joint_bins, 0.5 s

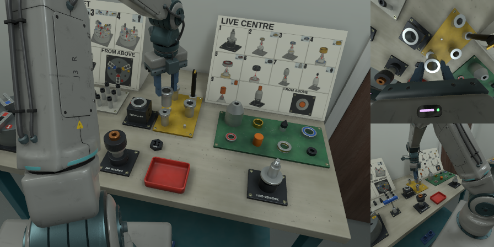R joints -14 32 -34 102 22 54 -61, 553 -99 147, -1 0 -100, 53 -85 -1, 41. Torso joints 554. Base. Camera -115 -136 635, 73 -3 -68, 0 -100 4

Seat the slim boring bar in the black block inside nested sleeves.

101 134 132 116 128 133 162 3 127 128 128 128
